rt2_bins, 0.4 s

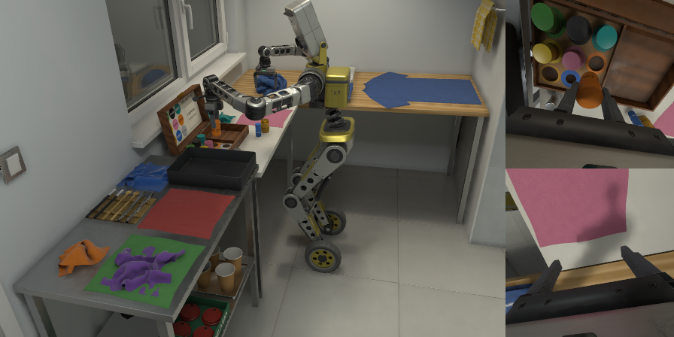R 386 -320 141, 0 0 -100, 100 0 0, 110. L 484 315 155, -1 0 -100, 0 -100 0, 41. Base. Camera -242 2148 959, 25 -84 -48, -96 -26 -5

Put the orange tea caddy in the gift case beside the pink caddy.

0 128 128 128 128 128 128 0 144 120 121 128 128 128 181 128 128 128
